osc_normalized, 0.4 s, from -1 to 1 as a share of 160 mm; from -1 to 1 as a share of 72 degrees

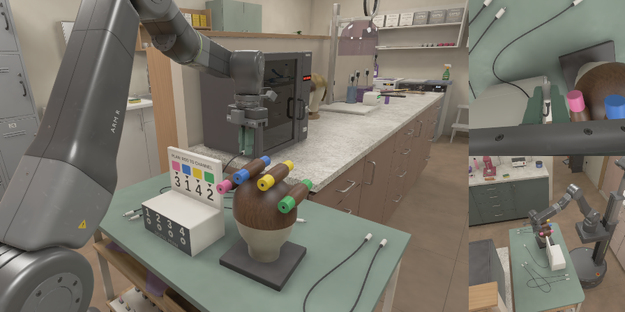R 629 137 1069, -6 1 -100, -10 -99 0, 10. Base. Camera 37 -359 1327, 70 63 -34, 67 -75 -3

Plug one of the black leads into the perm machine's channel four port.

[-0.589, -0.017, 0.075, -0.002, 0.001, 0.079, 1.00, 0.000, 0.000, 0.000]
